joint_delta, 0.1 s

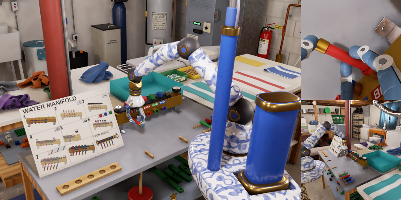R joints -39 44 5 86 -4 52 21, 451 354 72, -1 -1 -100, 91 41 -1, 41, tips 0 -59 146, 13 -2 148, -13 -2 147. Torso joints 579. Base. Camera -983 646 856, 88 -23 -41, -24 -97 2

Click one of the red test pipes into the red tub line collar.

R503514499473499508497486t500516502i483505495m516504494 B500500500
